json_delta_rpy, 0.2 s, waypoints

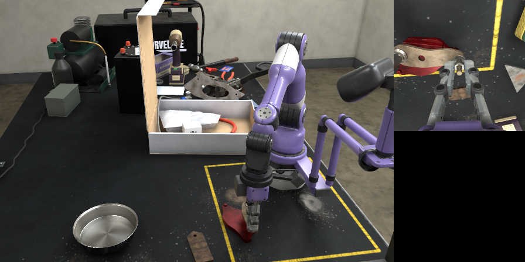R 168 254 69, 0 0 -100, 4 100 0, 13. Camera 385 883 658, -12 -87 -48, -99 14 0

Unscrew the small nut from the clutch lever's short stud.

{"arm": {"rotation": {"roll": 0.0, "pitch": 0.0, "yaw": 8.0}, "grip": 0.35}}
